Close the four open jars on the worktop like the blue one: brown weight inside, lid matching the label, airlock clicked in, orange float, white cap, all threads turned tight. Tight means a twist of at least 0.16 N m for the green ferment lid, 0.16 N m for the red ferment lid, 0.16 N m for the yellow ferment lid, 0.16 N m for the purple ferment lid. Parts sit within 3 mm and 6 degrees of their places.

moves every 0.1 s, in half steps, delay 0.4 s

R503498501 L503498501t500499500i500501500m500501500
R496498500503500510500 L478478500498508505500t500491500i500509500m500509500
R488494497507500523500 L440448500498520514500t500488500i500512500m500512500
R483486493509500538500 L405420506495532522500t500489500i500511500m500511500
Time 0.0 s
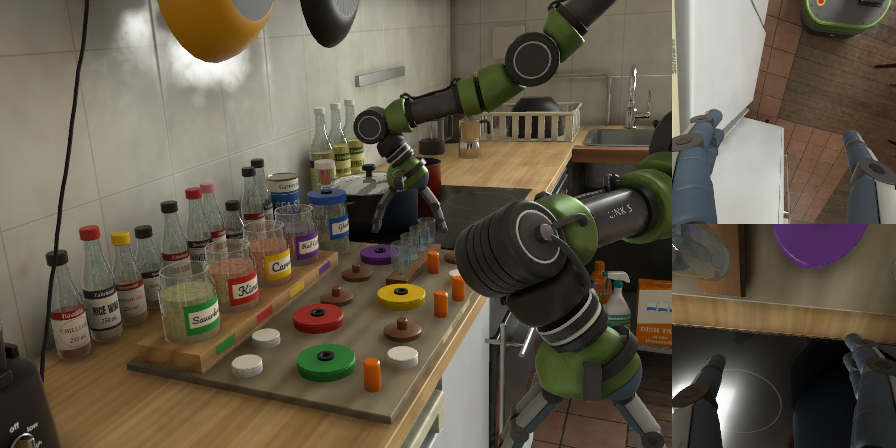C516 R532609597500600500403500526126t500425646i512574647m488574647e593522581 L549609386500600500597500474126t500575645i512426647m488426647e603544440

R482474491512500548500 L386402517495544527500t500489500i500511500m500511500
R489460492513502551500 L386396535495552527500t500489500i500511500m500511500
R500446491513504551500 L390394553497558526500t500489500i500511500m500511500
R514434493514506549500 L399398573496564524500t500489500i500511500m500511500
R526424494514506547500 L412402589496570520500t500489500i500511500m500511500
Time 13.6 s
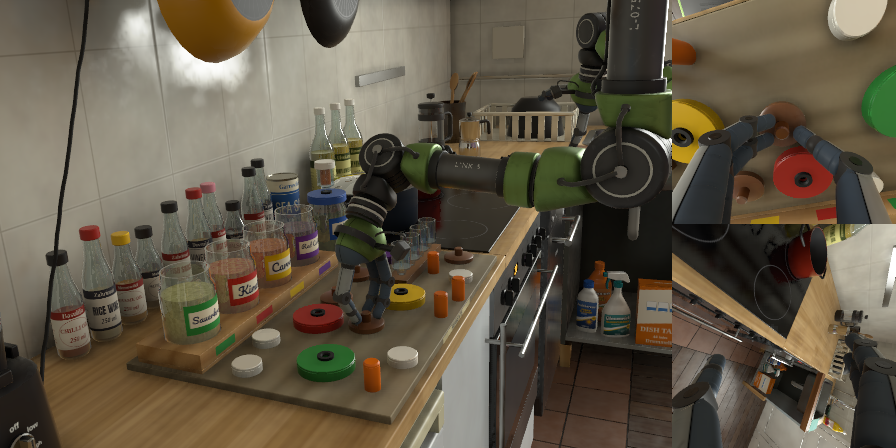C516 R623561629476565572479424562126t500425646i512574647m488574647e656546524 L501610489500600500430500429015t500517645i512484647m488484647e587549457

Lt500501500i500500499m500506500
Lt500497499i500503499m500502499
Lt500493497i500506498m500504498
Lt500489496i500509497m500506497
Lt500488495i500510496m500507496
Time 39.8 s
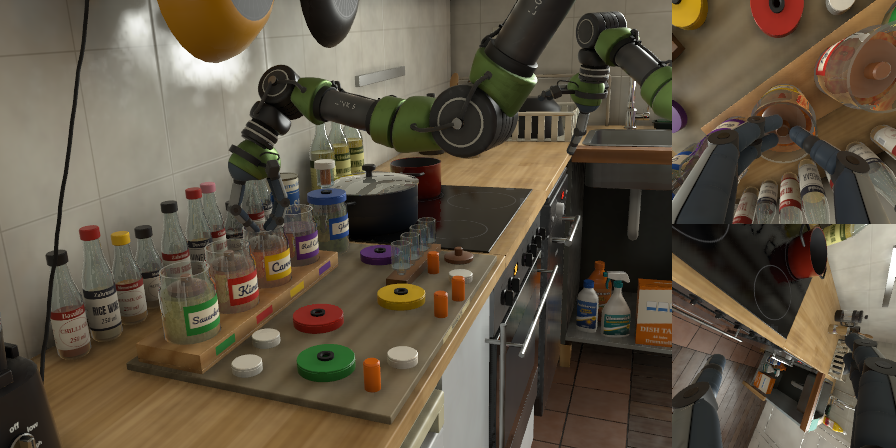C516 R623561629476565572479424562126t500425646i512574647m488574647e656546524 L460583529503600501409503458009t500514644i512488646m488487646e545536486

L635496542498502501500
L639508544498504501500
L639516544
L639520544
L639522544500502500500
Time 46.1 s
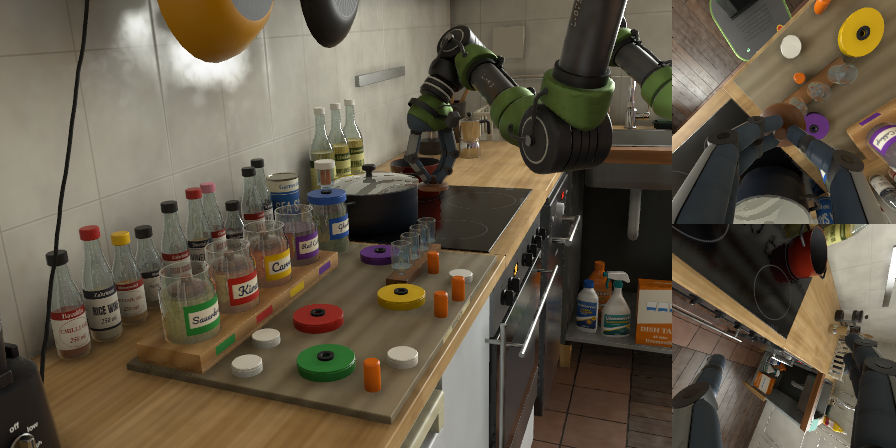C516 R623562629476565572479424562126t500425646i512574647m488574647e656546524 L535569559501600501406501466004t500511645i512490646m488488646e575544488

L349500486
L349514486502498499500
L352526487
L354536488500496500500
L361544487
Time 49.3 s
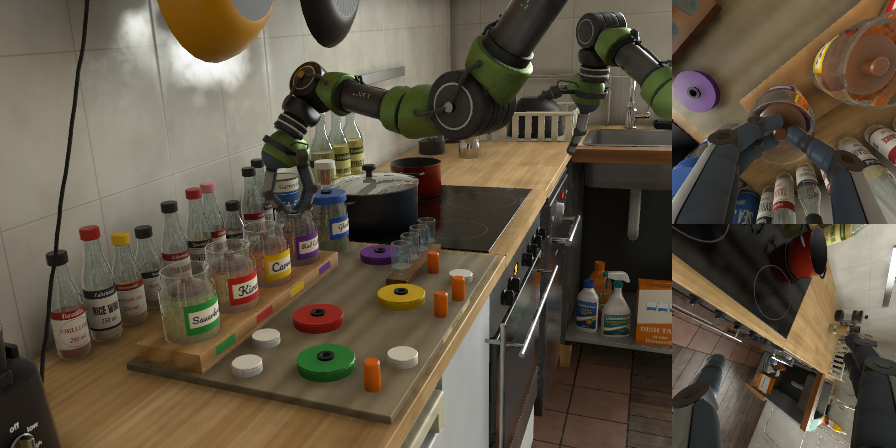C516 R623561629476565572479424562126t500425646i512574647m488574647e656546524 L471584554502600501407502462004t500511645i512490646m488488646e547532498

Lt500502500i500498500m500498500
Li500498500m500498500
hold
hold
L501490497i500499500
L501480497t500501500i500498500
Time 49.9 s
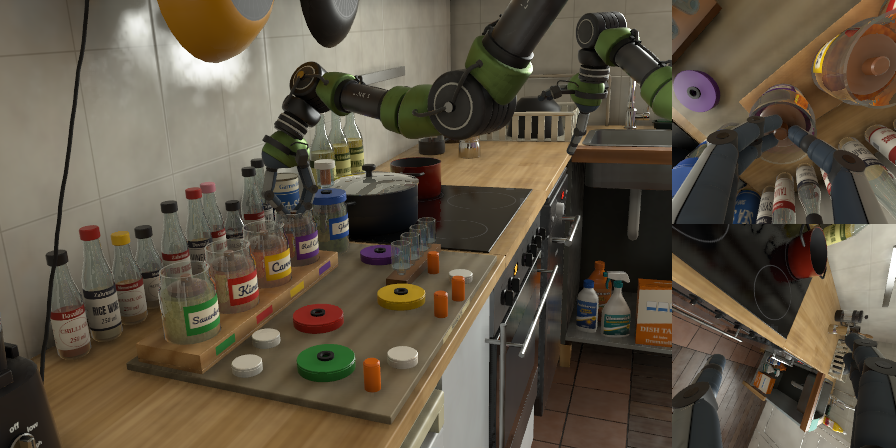C516 R623561629476565572479424562126t500425646i512574647m488574647e656546524 L471584554502600501407502462008t500513645i512489646m488486647e547532498

L501472497t500502500
L501470497
L502476499
hold
hold
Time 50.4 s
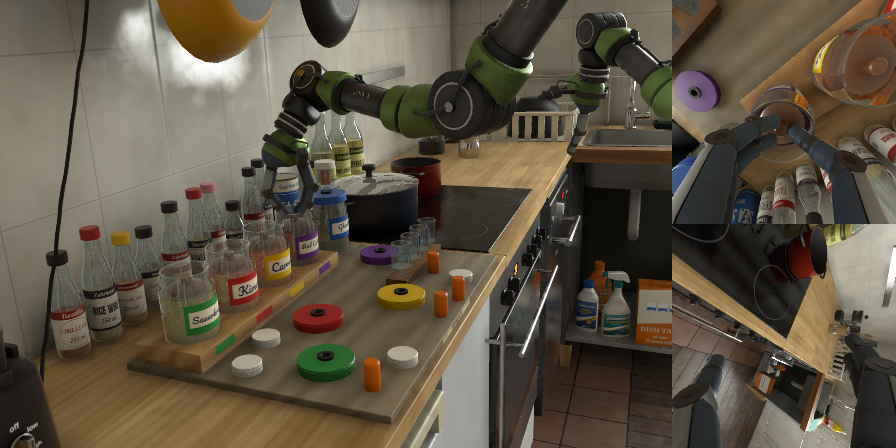C516 R623561629476565572479424562126t500425646i512574647m488574647e656546524 L471582554502600501407502462011t500514645i512487646m488486647e546532498

hold
hold
L503486492500494500500t500505500i500495500m500495500
L503474483500488500500t500513500i500487500m500487500
L508466456500476500500t500520500i500479500m500479500
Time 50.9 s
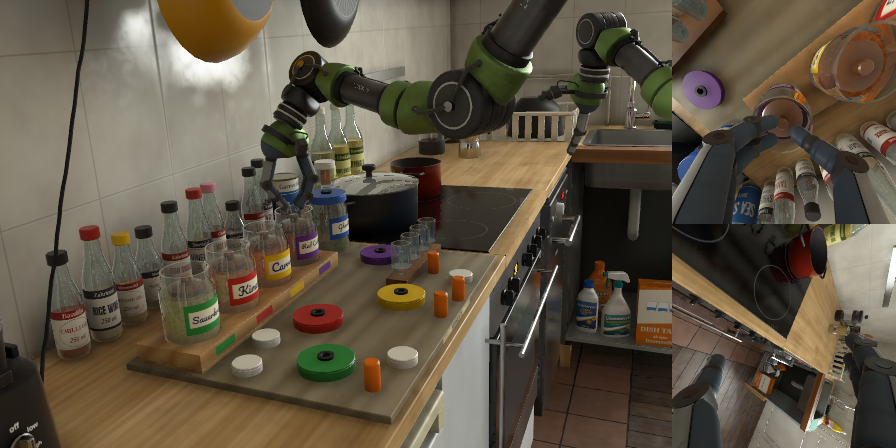C516 R623561629476565572479424562126t500425646i512574647m488574647e656546524 L471579554502600501407502462012t500515645i512486646m488486647e546532498

L513466425500466500500t500525500i500474500m500475500
L518478394500456500500t500526500i500473500m500473500
L522494370498452501500t500520500i500479500m500479500
L524508360498452501500
L524520355498454501500m500495499
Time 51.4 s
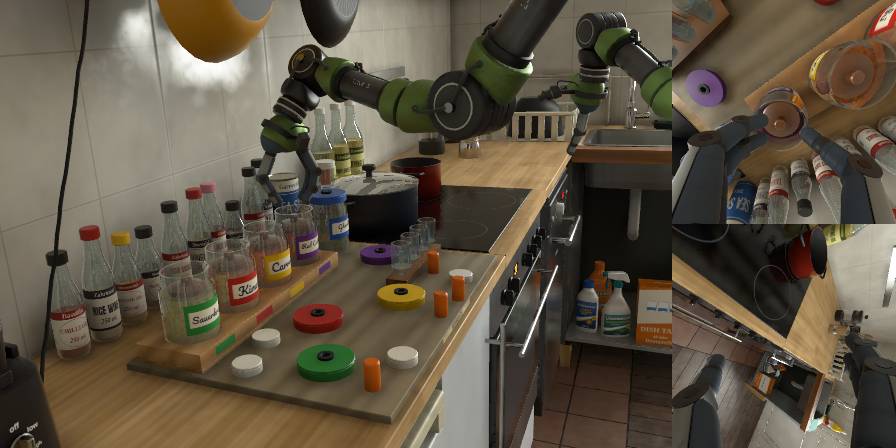C516 R623562629476565572479424562126t500425646i512574647m488574647e656546524 L472575548502600501413502451059t500539646i512462647m488463647e547533496

L524528355498456501500
L524534355498456501500
L524536355498456501500
L525538357498458501500
L525542357498458501500
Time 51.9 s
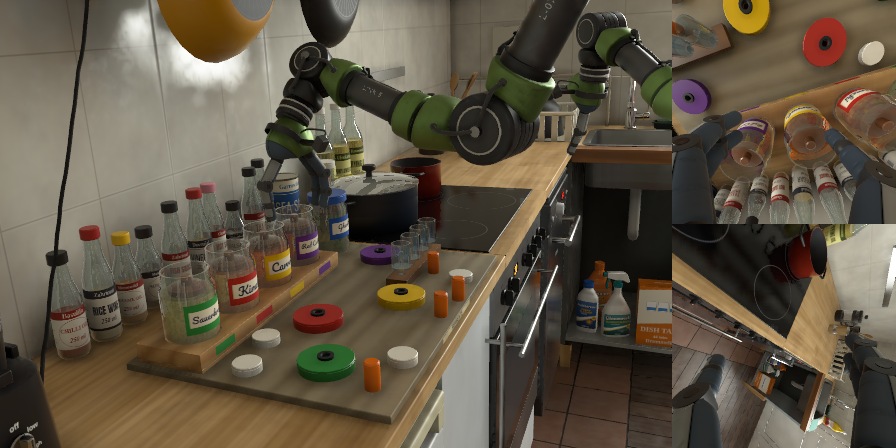C516 R623561629476565572479424562126t500425646i512574647m488574647e656546524 L476577524501600502430502429091t500555646i512446647m488447647e554541483

L526544359497458499500
L524548360498458501500
L525550362498458501500
L523552363498456501500
L524554364498454501500
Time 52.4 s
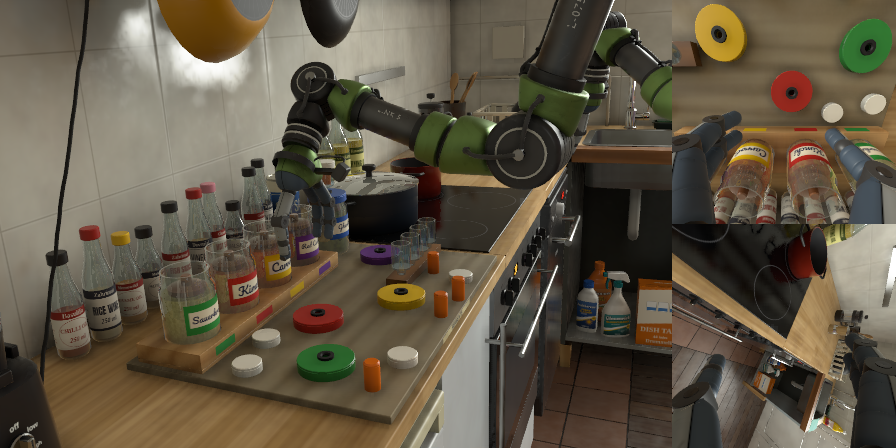C516 R623561629476565572479424562126t500425646i512574647m488574647e656546524 L480584496500600501453501412091t500555646i512446647m488446646e563546470

L523554372497454499500
L521552386497454499500
L517542414498462501500
L512528446498472501500
L507516472498484501500
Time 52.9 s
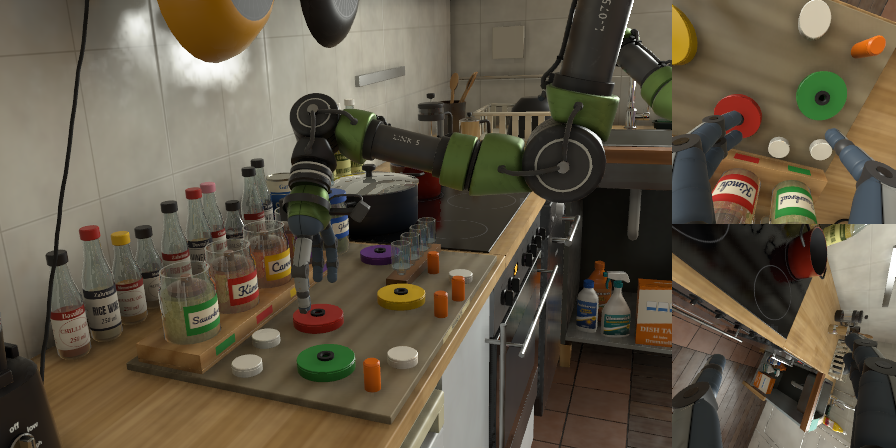C516 R623561629476565572479424562126t500425646i512574647m488574647e656546524 L484595470500600501481501402091t500555646i512446647m488446646e570548463

hold
L503502496500496500500
hold
hold
hold
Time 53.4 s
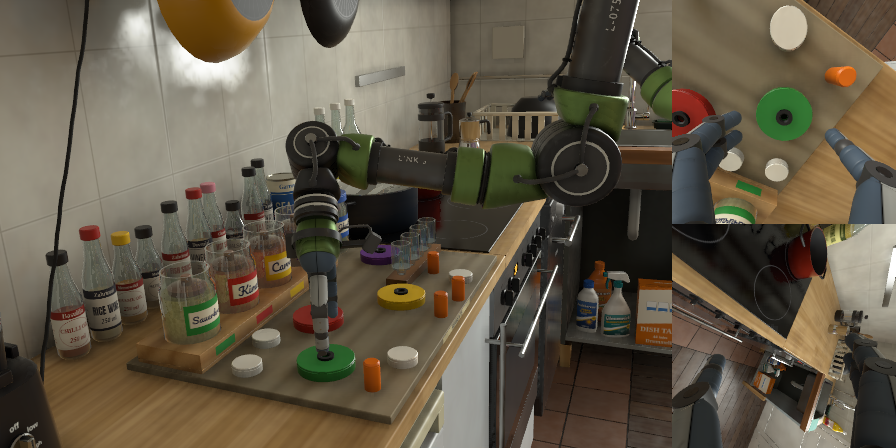C516 R623561629476565572479424562126t500425646i512574647m488574647e656546524 L486601459500600500499500400091t500555646i512446647m488446646e572549461

L502508499
L502522499
L503544501
L503558501
L503560501
L503548501
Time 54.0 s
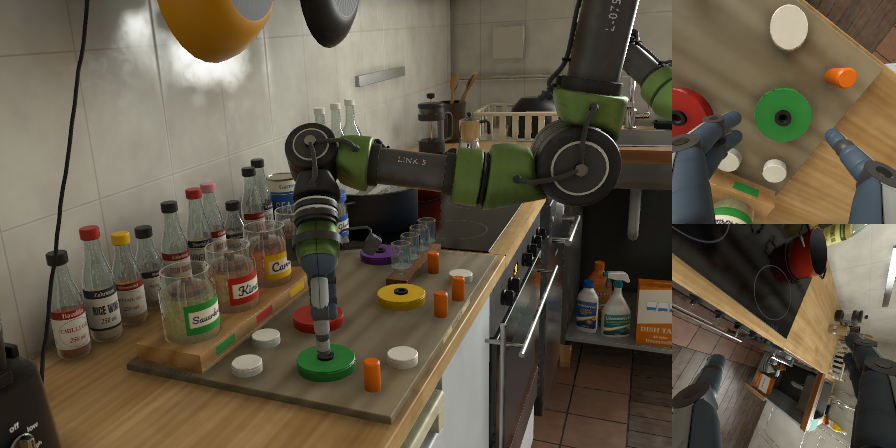C516 R623561629476565572479424562126t500425646i512574647m488574647e656546524 L486602458500600500500500400091t500555646i512446647m488446646e571549461

L502530499
hold
hold
hold
hold
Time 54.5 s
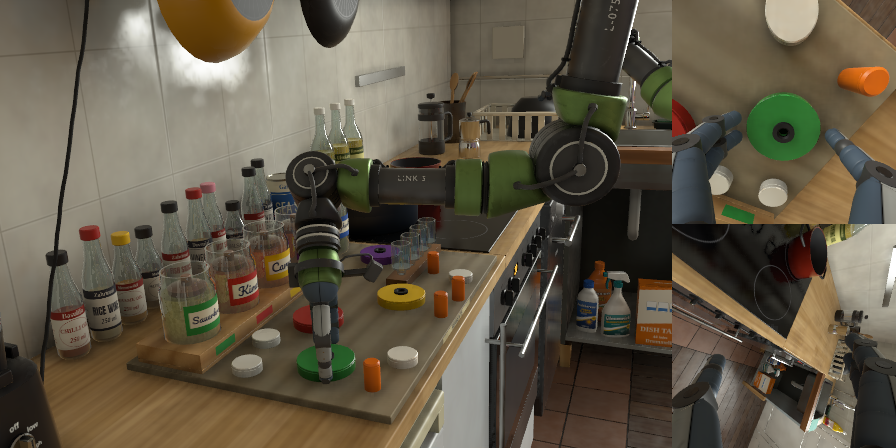C516 R623561629476565572479424562126t500425646i512574647m488574647e656546524 L486612459500600500500500400091t500555646i512446647m488446646e571549461

Lt500496500i500504500m500505500
Lt500495500i500505500
Lt500495500i500505500m500506500
Lt500495500i500505500m500505500
Lt500495500i500505500m500506500
Lt500495500i500505500m500505500
Lt500501500i500505500m500501500
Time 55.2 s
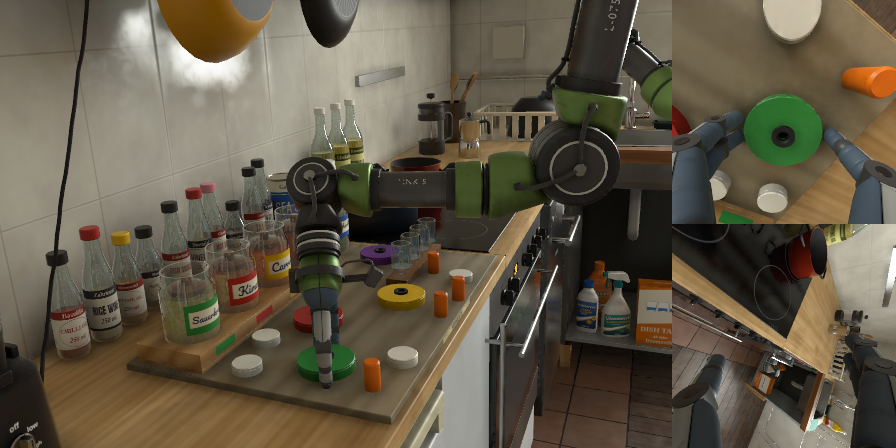C516 R623561629476565572479424562126t500425646i512574647m488574647e656546524 L486613459500600500500500400082t500550646i512450647m488451646e571549461

Lt500495500i500503500m500504500
Lt500486499i500509500m500511500
Lt500476497i500515499m500517499
Lt500476497i500518499m500519499
Lt500476497i500520498m500521498
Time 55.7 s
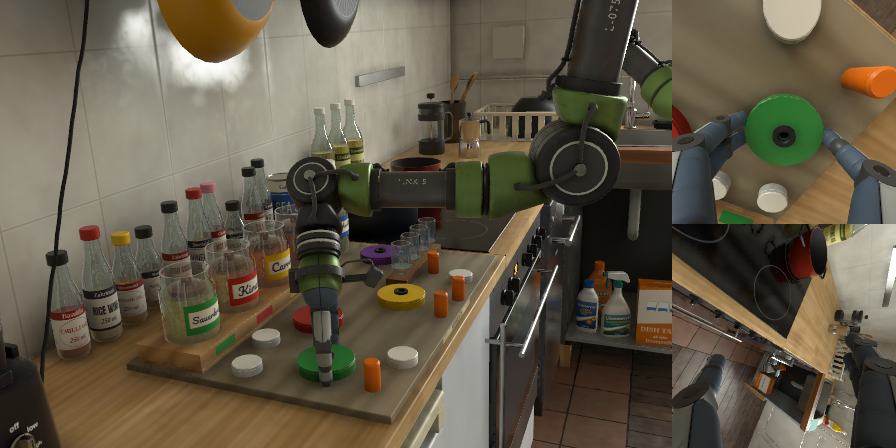C516 R623561629476565572479424562126t500425646i512574647m488574647e656546524 L486613459500600500500500400076t500548645i512454647m488454646e571549461

L502496499
L502482499
L498464501
L487432506
L474404510
L453386518
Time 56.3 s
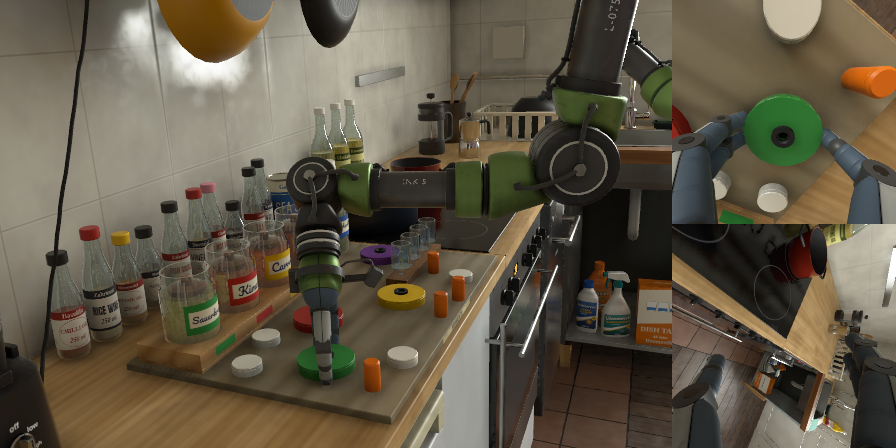C516 R623561629476565572479424562126t500425646i512574647m488574647e656546524 L486612459500600500500500400074t500546645i512455647m488454646e571549461

L434380525
L416388533
L404398539
L392410543500498500500
L386420545500496500500
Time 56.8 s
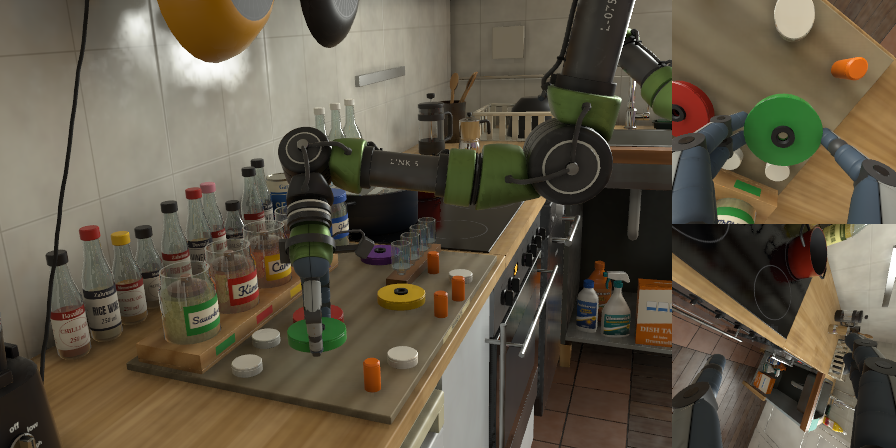C516 R623561629476565572479424562126t500425646i512574647m488574647e656546524 L482598460500600500500500400074t500546645i512455647m488454646e565547462

L378432547500494500500
L375444549500492500500
L373460550500490500500
L379478549501488502500
L405498539501488502500
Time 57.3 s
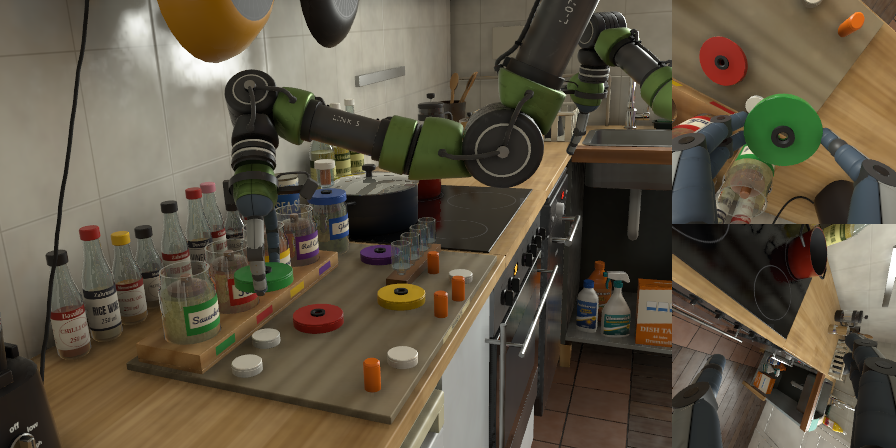C516 R623561629476565572479424562126t500425646i512574647m488574647e656546524 L459578469500600500502500400074t500546645i512455647m488454646e542539468

L438514528501490502500
L468516513
L489510505
hold
hold
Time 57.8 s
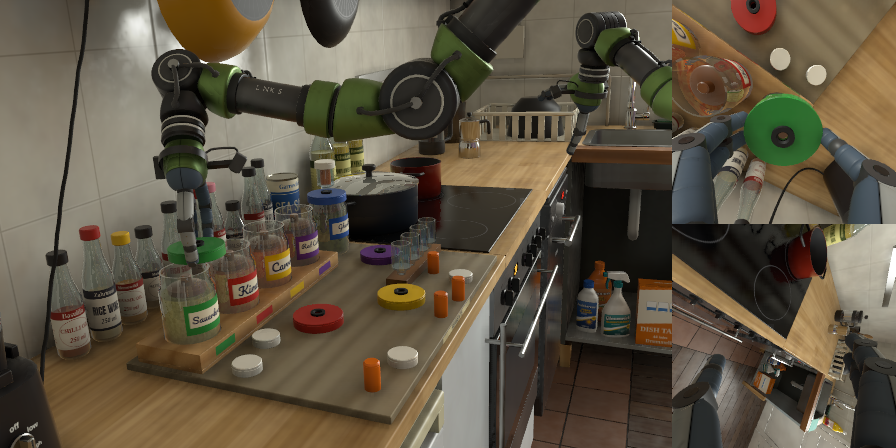C516 R623561629476565572479424562126t500425646i512574647m488574647e656546524 L439575477501600500508500400074t500546645i512455647m488454646e520522474

hold
hold
hold
hold
hold
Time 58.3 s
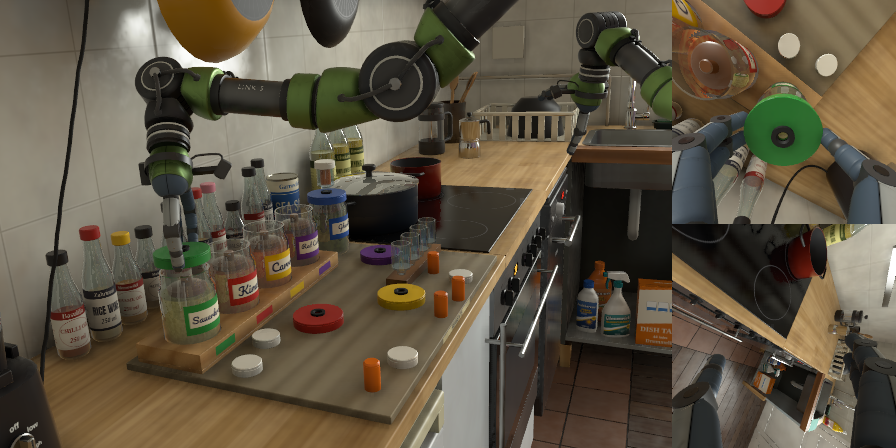C516 R623561629476565572479424562126t500425646i512574647m488574647e656546524 L436576478500600500510500401074t500546645i512455647m488454646e518520475

hold
L503496501
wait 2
L503504501
L504512500
L504524500
L504532500
L504532500
L502524499
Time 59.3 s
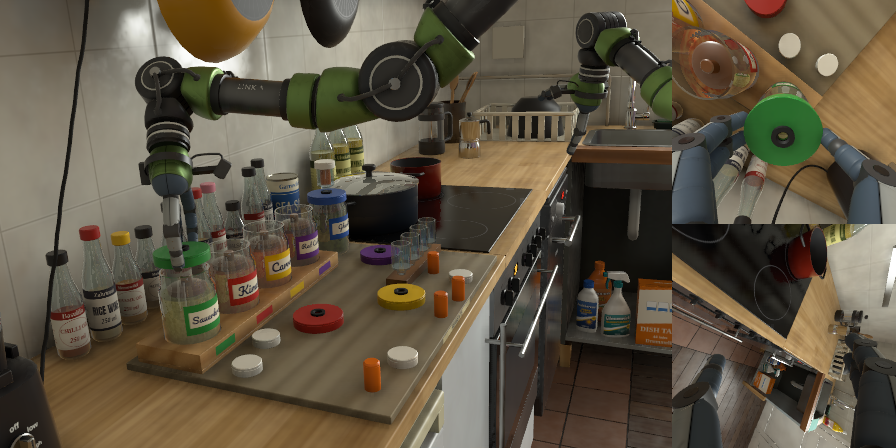C516 R623561629476565572479424562126t500425646i512574647m488574647e656546524 L436577479500600500510500401074t500546645i512455647m488454646e518520475

L504514498
hold
L504504498
hold
hold
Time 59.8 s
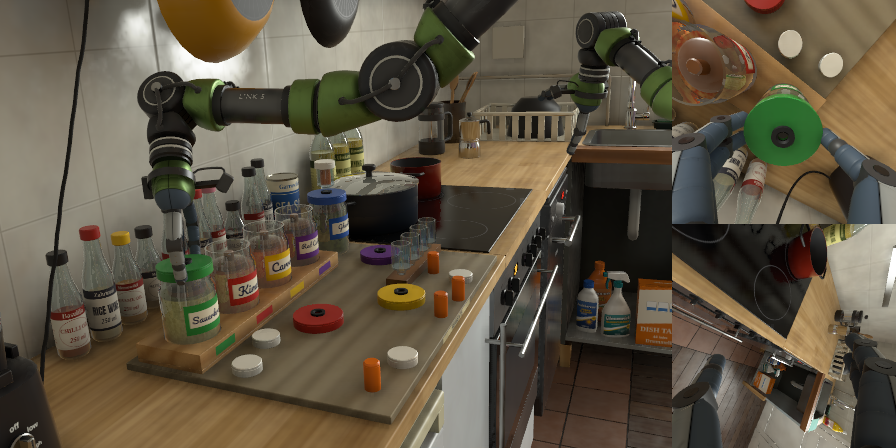C516 R623561629476565572479424562126t500425646i512574647m488574647e656546524 L436582479500600500510500401074t500546645i512455646m488454646e518520475

hold
L503504501497544499500
L503506501498590501500
L503506501498630501500
L504506498498646501500
